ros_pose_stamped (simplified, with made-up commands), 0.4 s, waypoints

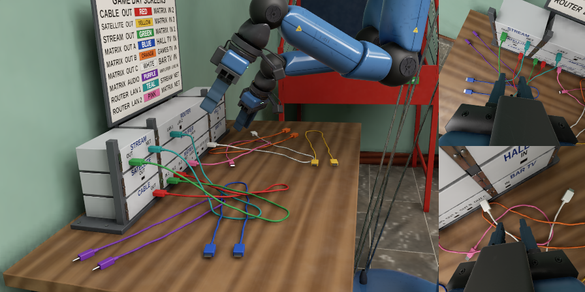R 541 -27 85, 50 -17 -85, -33 -94 -1, 32. L 481 422 253, 57 10 -82, 17 -99 0, 27. Base. Camera 168 1279 446, 31 -90 -30, -95 -31 -6
right_pose: {position: {x: 0.5408, y: -0.0274, z: 0.0851}, orientation: {x: 0.948, y: -0.163, z: 0.271, w: 0.043}}
right_gripper: {position: 0.0318}
left_pose: {position: {x: 0.4815, y: 0.4224, z: 0.2534}, orientation: {x: -0.950, y: -0.083, z: -0.300, w: 0.025}}
left_gripper: {position: 0.0268}
base: {forward: 0.0000, left: 0.0000, turn_left: 0.000}

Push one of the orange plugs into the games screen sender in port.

right_pose: {position: {x: 0.5176, y: -0.0797, z: 0.0852}, orientation: {x: 0.880, y: -0.390, z: 0.248, w: 0.108}}
left_pose: {position: {x: 0.4821, y: 0.4224, z: 0.2531}, orientation: {x: -0.950, y: -0.082, z: -0.299, w: 0.025}}
base: {forward: 0.0001, left: 0.0000, turn_left: 0.000}
